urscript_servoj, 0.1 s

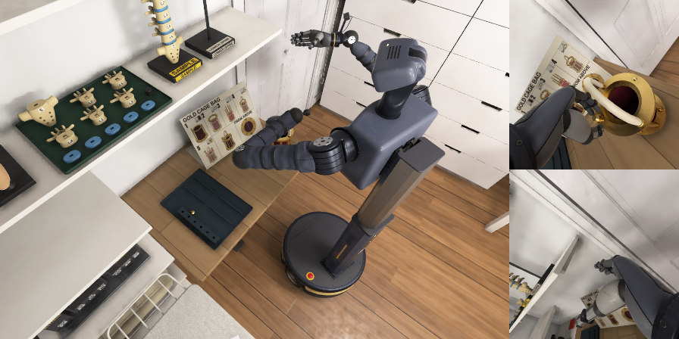R joints 48 43 -25 102 -89 43 -111, 601 -123 1340, 1 100 -4, 100 -1 -9, 96, tips 15 -12 123, 21 106 124, 4 106 125, -13 107 122, -28 104 102. L joints 58 33 -83 117 23 -95 75, 479 99 984, 0 18 -98, -100 2 0, 25, tips 15 -27 124, 24 -67 125, 6 -67 125, -10 -40 66, -21 -39 59. Torso joints 827. Base. Camera -257 742 2058, 47 -33 -82, -57 -82 0
servoj([0.8305, 0.7498, -0.4400, 1.7837, -1.5462, 0.7556, -1.9391]) # right
rq_move(0) # right
set_thumb([0.015, -0.012, 0.123]) # right
set_index([0.021, 0.106, 0.124]) # right
set_middle([0.004, 0.106, 0.125]) # right
set_ring([-0.013, 0.107, 0.122]) # right
set_little([-0.028, 0.104, 0.102]) # right
servoj([1.0063, 0.5706, -1.4496, 2.0465, 0.3995, -1.6507, 1.3104]) # left
rq_move(188) # left
set_thumb([0.015, -0.027, 0.124]) # left
set_index([0.024, -0.067, 0.125]) # left
set_middle([0.006, -0.067, 0.125]) # left
set_ring([-0.010, -0.040, 0.066]) # left
set_little([-0.021, -0.039, 0.059]) # left
set_torso([0.827])
set_base([0.000, 0.000, 0.0000])

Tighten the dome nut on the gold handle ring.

servoj([1.0056, 0.5690, -1.4503, 2.0436, 0.3986, -1.6492, 1.3097]) # left
rq_move(189) # left
set_index([0.024, -0.066, 0.125]) # left
set_middle([0.006, -0.066, 0.125]) # left
set_ring([-0.010, -0.040, 0.065]) # left
set_base([0.000, 0.000, 0.0002])
